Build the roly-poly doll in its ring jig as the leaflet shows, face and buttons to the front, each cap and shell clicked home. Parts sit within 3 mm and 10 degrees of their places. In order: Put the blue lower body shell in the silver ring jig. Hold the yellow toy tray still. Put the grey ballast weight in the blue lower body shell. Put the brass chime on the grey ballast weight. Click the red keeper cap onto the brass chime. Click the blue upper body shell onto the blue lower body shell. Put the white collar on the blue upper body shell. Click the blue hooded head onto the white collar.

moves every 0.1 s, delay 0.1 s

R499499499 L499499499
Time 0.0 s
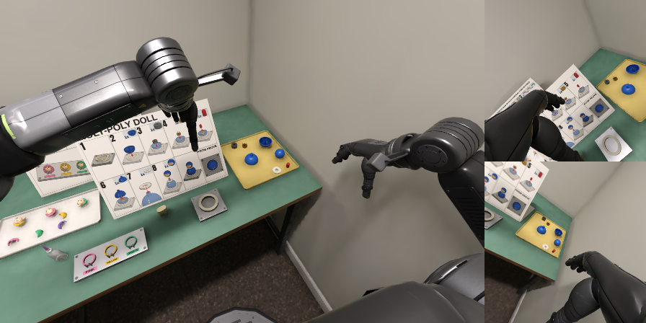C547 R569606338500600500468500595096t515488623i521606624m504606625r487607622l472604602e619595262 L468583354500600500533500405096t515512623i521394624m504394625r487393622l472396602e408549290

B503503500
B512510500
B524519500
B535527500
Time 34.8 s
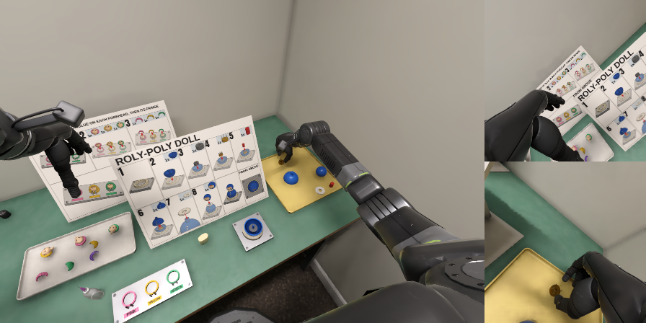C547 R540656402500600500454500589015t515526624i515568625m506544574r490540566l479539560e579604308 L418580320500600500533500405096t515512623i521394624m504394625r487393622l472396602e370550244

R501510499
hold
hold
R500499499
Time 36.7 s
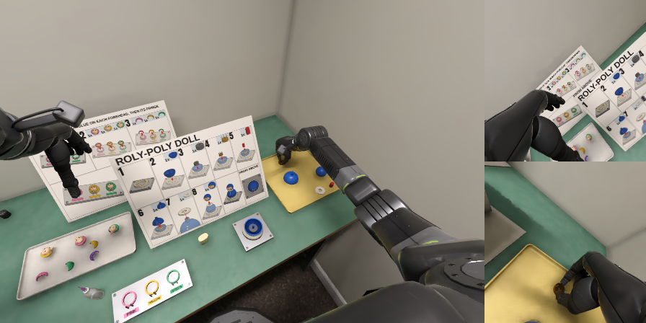C547 R540659402500600500454500589004t515533624i516559625m506544568r490540561l479541555e578604308 L418580320500600500533500405096t515512623i521394624m504394625r487393622l472396602e370550244

hold
R500500499
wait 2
R500488499
R500476497
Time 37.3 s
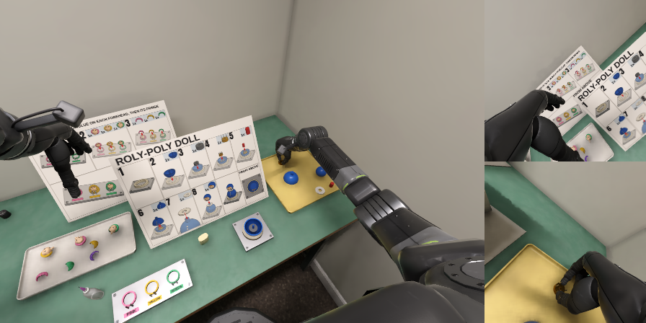C547 R540659402500600500454500589004t515533624i516559625m506544566r490541560l478541554e578604308 L418580320500600500533500405096t515512623i521394624m504394625r487393622l472396602e370550244

R500464487
R500464473
R499474457
R498486447
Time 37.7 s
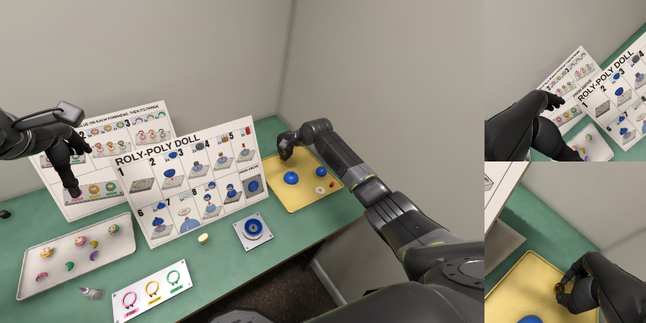C547 R540647395500600500454500589004t515533624i516559625m506544566r490541560l478541554e587604303 L418580320500600500533500405096t515512623i521394624m504394625r487393622l472396602e370550244

R498495441
R498497441
R496498440
R494497441
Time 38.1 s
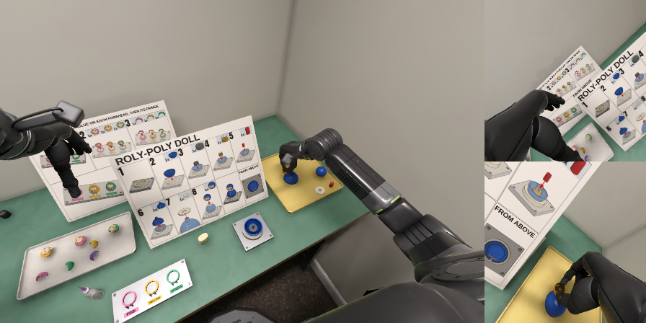C547 R539645373500600501454500589004t515533624i516559625m506544566r490541560l478541554e599607289 L418580320500600500533500405096t515512623i521394624m504394625r487393622l472396602e369550245

R490497441
R485497443
R477498446
R470498451
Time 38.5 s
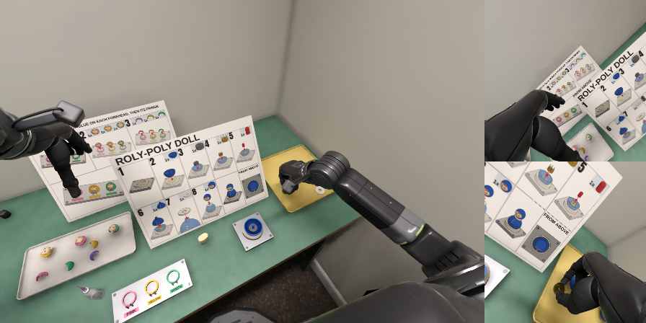C547 R534644351500600501454500589004t515533624i516559625m506544566r490541560l478541554e604608277 L418580320500600500533500405096t515512623i521394624m504394625r487393622l472396602e369550245

R461497457
R456497464t501505498i500496499r500501499
R455499469
R458502474
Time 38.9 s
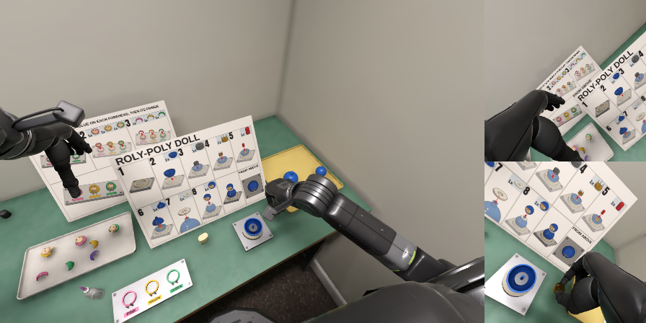C547 R519643334500600500454500589003t515533624i516560625m506544566r490542559l478541554e594617273 L418580320500600500533500405096t515512623i521394624m504394625r487393622l472396602e370550245

R470508481
R483512489
R494510495
hold
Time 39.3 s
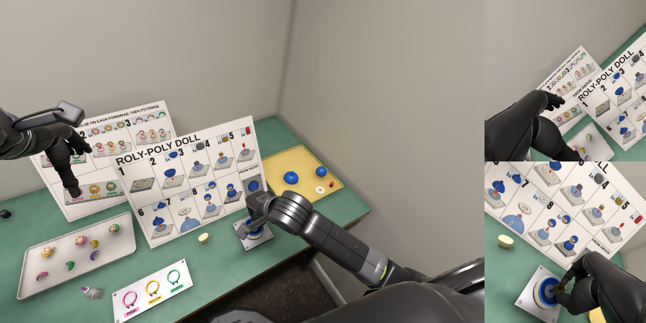C547 R510646328501600500454500589003t515534623i516560625m506544566r490542559l479541554e588621272 L418580320500600500533500405096t515512623i521394624m504394625r487393622l472396602e370550245

hold
hold
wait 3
R501500501
hold
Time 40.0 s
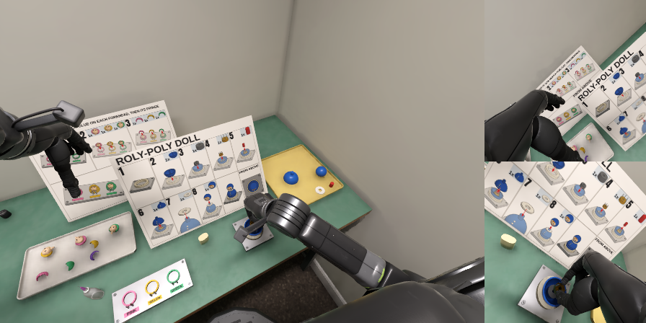C547 R509647327500600500454500589003t515534623i516560625m506544566r490542559l479541554e588621271 L418580320500600500533500405096t515512623i521394624m504394625r487393622l472396602e370550245

hold
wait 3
R500501500
R500503500
R501505500
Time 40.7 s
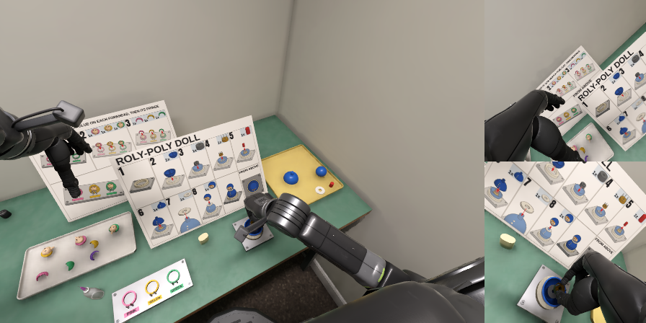C547 R509648328500600500454500589003t515534623i516560625m506544566r490542559l479541554e588621271 L418580320500600500533500405096t515512623i521394624m504394625r487393622l472396602e370550245

R501505500
R501505500
R500505499
R500505499
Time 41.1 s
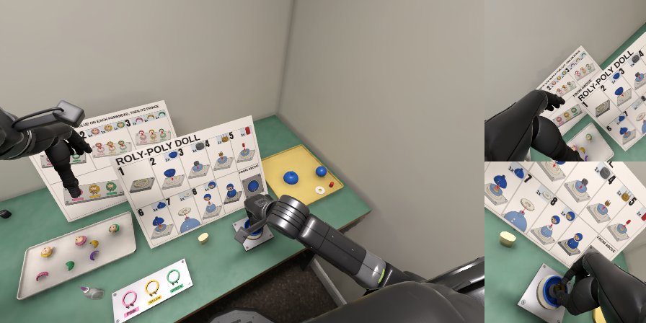C547 R509650328500600500454500589003t515534623i516560625m506544566r490542559l479541554e588621270 L418580320500600500533500405096t515512623i521394624m504394625r487393622l472396602e370550245

R500505500
R500505500
R500505500
R501504500
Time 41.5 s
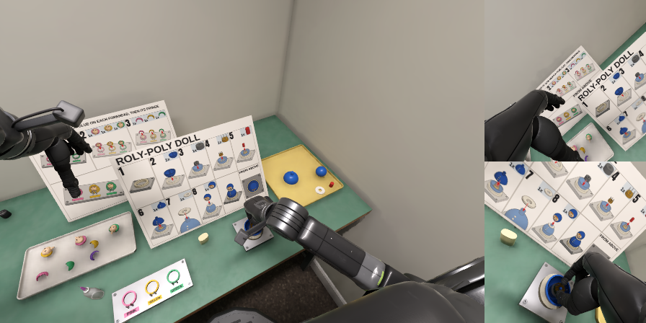C547 R509652328500600500454500589003t515534623i516560625m506544566r490542559l479541554e588622269 L418580320500600500533500405096t515512623i521394624m504394625r487393622l472396602e370550245

hold
R500499500
R500499500
hold
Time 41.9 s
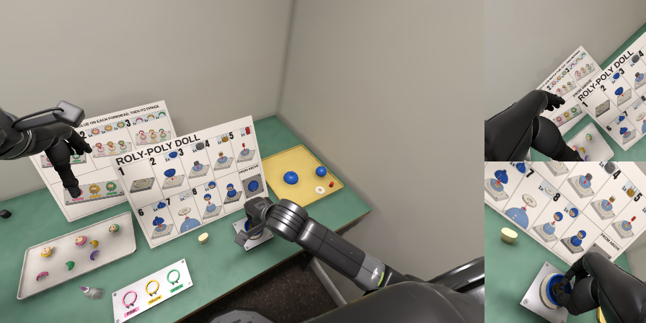C547 R509653328500600500454500589003t515533624i516560625m506544566r490542559l479541554e588622269 L418580320500600500533500405096t515512623i521394624m504394625r487393622l472396602e370550245

hold
hold
hold
R501500500t500503499
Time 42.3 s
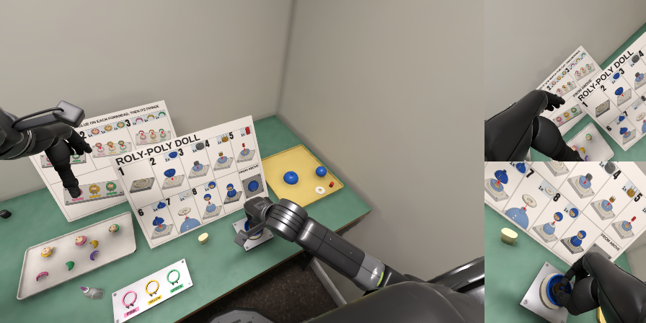C547 R509653328500600500454500589003t515533624i516560625m506544566r490542559l479541554e588622269 L418580320500600500533500405096t515512623i521394624m504394625r487393622l472396602e370550245

Rt500501500i500499500
Rt500499500i500501500
Rt500499500i500502500
R501499500t500498500i500502500
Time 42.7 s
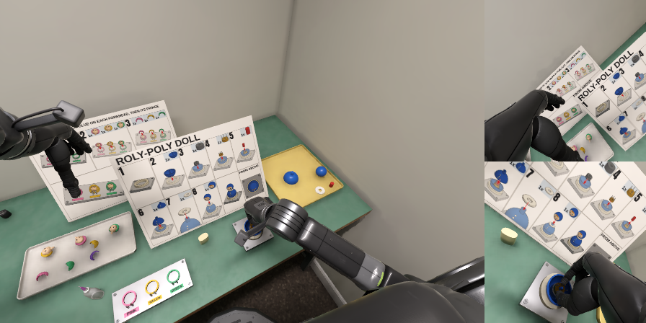C547 R509653328500600500454500589006t515532624i516561625m506544566r490542559l479541554e588622269 L418580320500600500533500405096t515512623i521394624m504394625r487393622l472396602e370550245

R501498500t500498500i499503500
R500498500
Ri499503500m500500502r500500502l500500502
Rt500498500i500502500m500500505r500498503
Rm500500505r500498504
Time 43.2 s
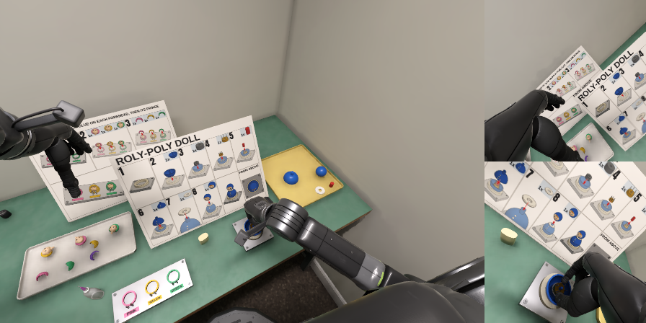C547 R509652328500600500454500589009t515530624i515564625m506544567r490542560l478541555e588622269 L418580320500600500533500405096t515512623i521394624m504394625r487393622l472396602e370550245

Ri500501500m500500505r500498503l500500502
R502493500m500500502r500500502
R504483501m500500502r500500502l500500502
R513478508500501500500m500500502
